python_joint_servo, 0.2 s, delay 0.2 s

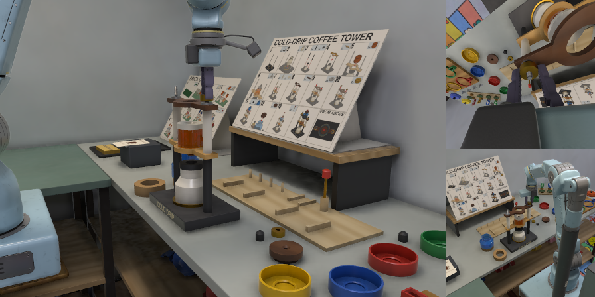R joints 13 14 -3 104 -19 72 159, 485 -119 1084, 0 0 -100, 27 96 0, 26. Torso joints 501. Camera 115 -840 1146, 48 85 -21, 87 -49 0
arm.servo_j([0.231, 0.250, -0.053, 1.816, -0.331, 1.263, 2.772])
arm.gripper.move(0.026)
torso.move(0.501)

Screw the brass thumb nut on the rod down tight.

arm.servo_j([0.227, 0.251, -0.053, 1.817, -0.340, 1.262, 2.773])
arm.gripper.move(0.041)
